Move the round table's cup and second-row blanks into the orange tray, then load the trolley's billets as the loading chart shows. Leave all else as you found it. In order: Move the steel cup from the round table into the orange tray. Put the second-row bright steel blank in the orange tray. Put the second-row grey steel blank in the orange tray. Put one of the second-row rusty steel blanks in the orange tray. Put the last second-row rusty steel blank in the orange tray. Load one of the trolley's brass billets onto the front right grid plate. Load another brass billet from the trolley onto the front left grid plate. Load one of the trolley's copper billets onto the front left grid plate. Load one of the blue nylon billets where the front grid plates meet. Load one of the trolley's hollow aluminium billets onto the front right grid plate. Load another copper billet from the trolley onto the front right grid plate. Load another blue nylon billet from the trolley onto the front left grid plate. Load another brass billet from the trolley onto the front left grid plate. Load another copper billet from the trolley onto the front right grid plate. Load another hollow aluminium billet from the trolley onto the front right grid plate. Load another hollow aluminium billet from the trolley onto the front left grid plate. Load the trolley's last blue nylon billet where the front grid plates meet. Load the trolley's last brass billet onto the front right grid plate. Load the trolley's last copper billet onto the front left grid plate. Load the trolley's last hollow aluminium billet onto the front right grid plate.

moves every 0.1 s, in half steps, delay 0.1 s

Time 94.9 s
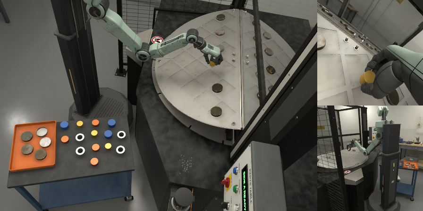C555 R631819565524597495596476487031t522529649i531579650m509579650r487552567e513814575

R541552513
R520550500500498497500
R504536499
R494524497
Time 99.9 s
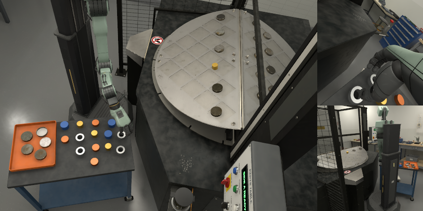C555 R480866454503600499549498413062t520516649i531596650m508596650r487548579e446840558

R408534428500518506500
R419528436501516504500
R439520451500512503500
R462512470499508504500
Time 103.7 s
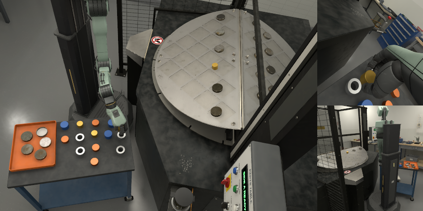C555 R483864464501600496553496415031t519531648i531580650m507580649r486552567e445842568

R575470583500484497500
R577468582499484496500
R577466582499484496500
R575462580500484497500
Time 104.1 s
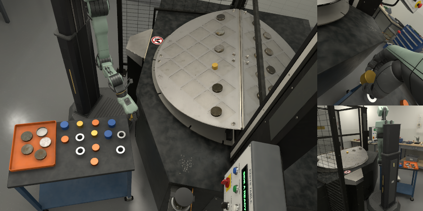C555 R499858482504600495563494422031t519531648i531580650m507580649r486552567e445843576

R574462579500484497500
R575460578500484497500
R575458578500486497500
R577454576500486497500
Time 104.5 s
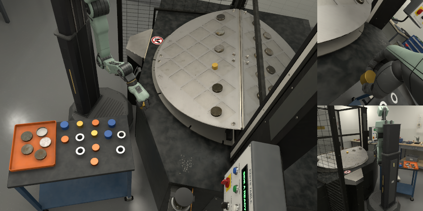C555 R515849499505600494571492430031t519531648i531580650m507580649r486552567e446843578

R577454576500486497500
R575458578500486497500
R575460580500484497500
R571460585499484496500
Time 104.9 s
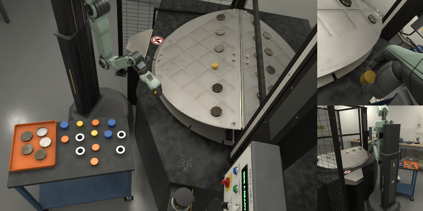C555 R532840516507600494578491438031t519531648i531580650m507580649r486552567e452842576

R565466590499484496500
R557474596499484499500
R551478598499484499500
R545484604500484497500
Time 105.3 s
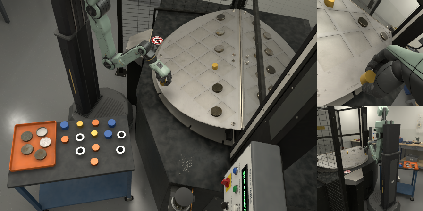C555 R546834536509599492584488447031t519531648i531580650m507580649r486552567e458842578

R539488607500484497500
R535492608500482497500
R534494609499482496500
R535496608497484497500
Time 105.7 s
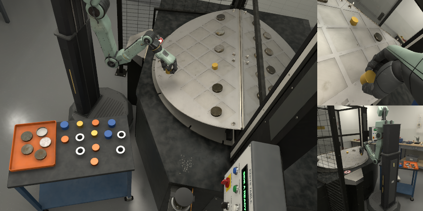C555 R555832560512599492590486458031t519531648i531580650m507580649r486552567e460841582

R537494607499484499500
R541492605500484497500
R545492604500482497500
R548490601500482497500
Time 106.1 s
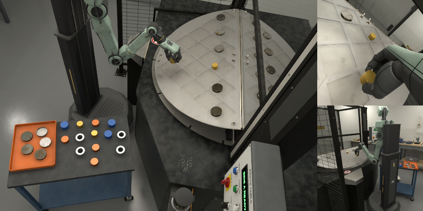C555 R563831584514599491594484470031t519531648i531580650m507580649r486552567e466840588

R554488598500484497500
R559486596499484499500
R562486596499482499500
R562486593500482497500
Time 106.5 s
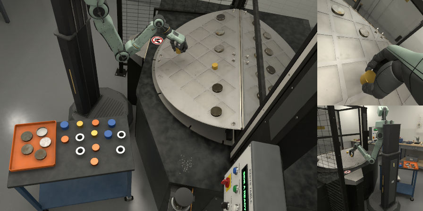C555 R576829606516598491597483482031t519531648i530580650m507580649r486552567e478836596

R564486592500484497500
R564484592499484496500
R564484592499484496500
R565486593499484496500
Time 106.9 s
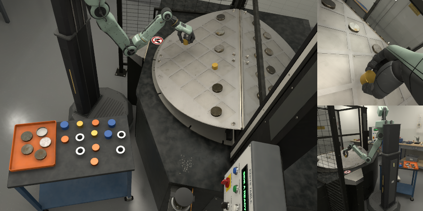C555 R590826626518598492598481494031t519531648i530580650m507580649r486552567e489829605

R566488592499482496500
R565488590500482497500
R564488592500484497500
R565490590499484496500
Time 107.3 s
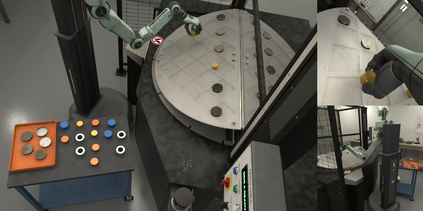C555 R604824647520598493598480507031t519531648i530580650m507580649r486552567e500819614

R565492590499484496500
R564490589500484494500
R562490587500484494500
R555490577500486497500
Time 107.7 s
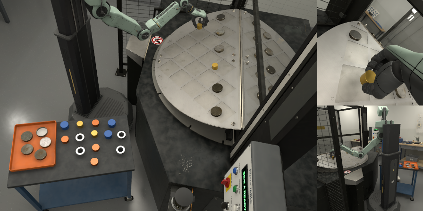C555 R618823668523597493596479519031t519531648i530580650m507580649r486552567e510806624

R551490570501486496500
R547500560501488496500
R542526540501492496500
R536548523501494496500
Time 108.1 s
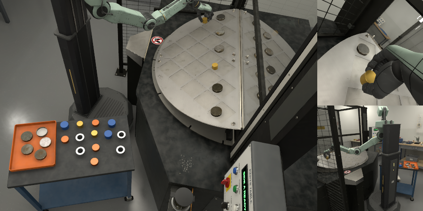C555 R629824683524597494594479528031t519531648i531580650m507580649r486552567e517792630

R524552507
R514540497
R503528494
R496516496
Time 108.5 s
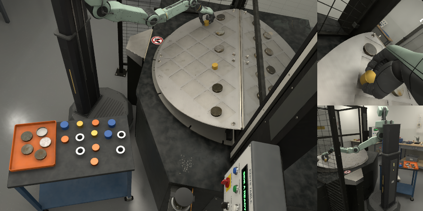C555 R634835686525597495593478530031t519531648i530580650m507580649r486552567e519790631

R490508498
R486504500
R490504498
R496502499t503535488m501482493
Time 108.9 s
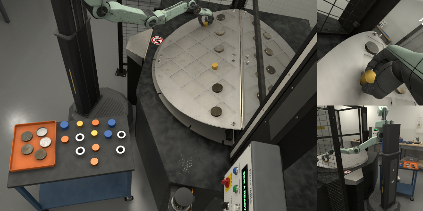C555 R632836686526597496593477530031t519531648i531580650m507580649r486552567e517793630

hold
hold
R499504499t501519495i498490497m499490497
Rt500501500i499500500m499500500
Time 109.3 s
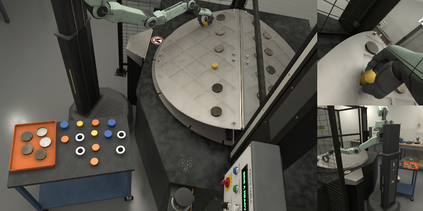C555 R632836686526596496593477530031t519531648i531580650m509581650r486552567e517793630

Rt500499500i500501500
Rm499500500
Rt500499500i500501500m500500499
R500498500m500501500
R494480500t500495500i499504500m500504500r500500501
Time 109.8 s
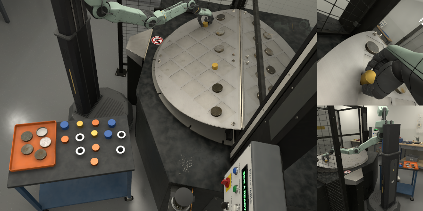C555 R632836686526597495593477530036t518528649i531583650m507583650r486552567e517793630

R486458500t501493500i499508500m500509500r500498505
R473440493500502500500t501491500i500511500m500511500r500498506
R466428482500504500500t501490500i500511500m501511500r500499506
R458444465500506503500t500491500i501509500m501509500r500499507
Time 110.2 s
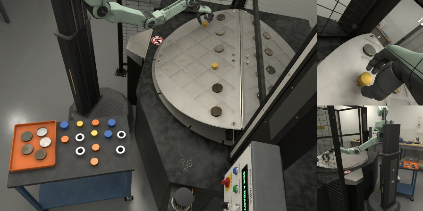C555 R628826685526596495593476529053t519521649i530593650m508593650r487550572e514797630

R453480443500510503500t500494500i500505500m500505500r500499506
R449506424500514503500m500502500r500498505
R442512411501516504500r500499502
R435512401503516503500
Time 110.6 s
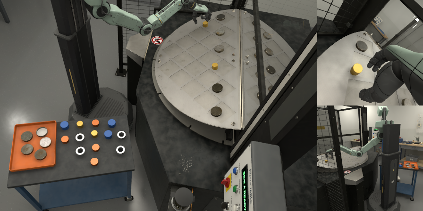C555 R617822671525597495595477521067t519513649i531599650m508599650r487548579e506811622

R432514396503518503500
R432516396501518504500
R434516397499518504500
R434516397499518504500
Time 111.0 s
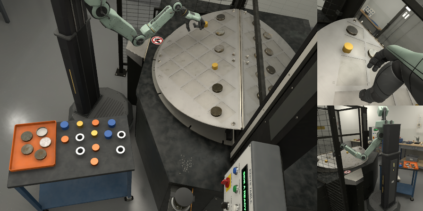C555 R601826649523597494597478508067t519513649i530599650m508599650r487548579e494825611

R435514393501518504500
R435512393501518504500
R438512393501520504500
R439512392501520504500
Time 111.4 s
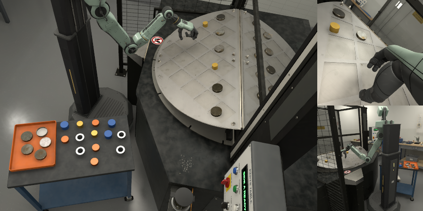C555 R587828626521598493598479495067t519513649i530599650m508599650r487548579e482834600

R439512392501520504500
R439512392501520504500
R441512390500518503500
R441510390500518503500
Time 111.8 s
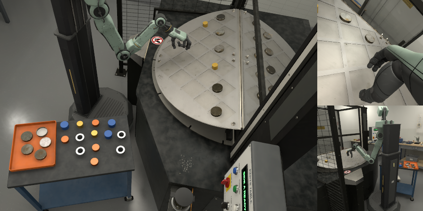C555 R573831602518598493596481481067t519513649i530599650m508599650r487548579e470839591

R441510390501518504500
R445510389501520504500
R448510389500520503500
R449508385500518503500
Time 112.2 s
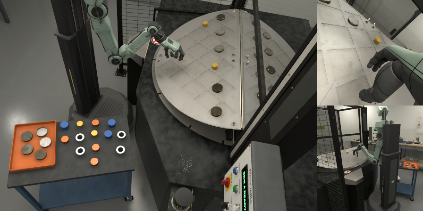C555 R560833578515599493593483468067t519513649i530599650m508599650r487548579e459842585

R451508383500516503500
R452506385500516503500
R455506385501518501500
R455506382501518501500
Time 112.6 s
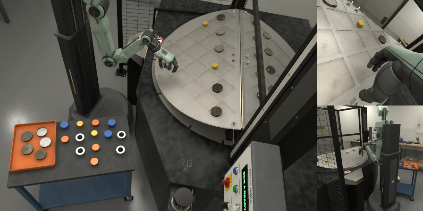C555 R549835553513599493589485457067t519513649i530599650m508599650r487548579e453842581

R455506382500518503500
R454508383500518503500
R451510386500516503500
R445514389500516503500
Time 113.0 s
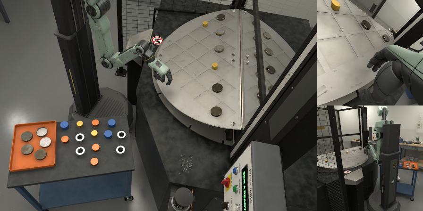C555 R539836528511599493583487446067t519513649i530599650m508599650r487548579e452842577

R437520394500518503500
R431524400500518503500
R422532408500518503500
R416538417500518503500
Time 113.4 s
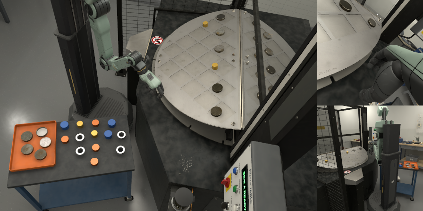C555 R525841506508599494576490436067t519513649i530599650m508599650r487548579e450842575

R412542424501518501500
R409544426501516501500
R408546428500516503500
R409546429500518503500
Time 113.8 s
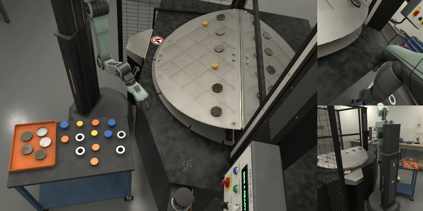C555 R505850489507600495568491427067t519513649i530599650m508599650r487548579e445843576

R409544426501518504500
R411542422501518504500
R414538417501518504500
R416534414501516504500
